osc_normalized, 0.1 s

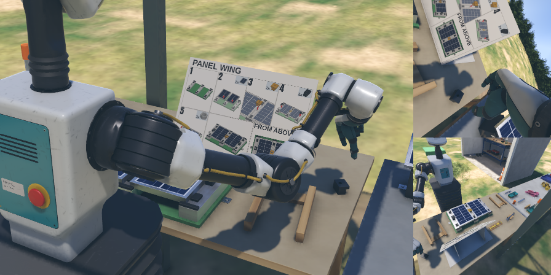R 646 -426 142, 14 -20 -97, 82 57 0, 34, tips 15 13 125, 14 81 125, 6 43 74, -10 40 66, -22 39 60. Base. Camera -626 -600 811, 80 38 -47, 43 -90 2

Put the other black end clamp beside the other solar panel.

[-0.001, 0.004, -0.050, 0.000, 0.000, 0.000, 0.29, 0.000, 0.000, 0.000, 0.000, 0.000, 0.000, 0.000, 0.000, 0.000, 0.000, 0.000, 0.000, 0.000, 0.000, 0.000, 0.000, 0.000, 0.000]
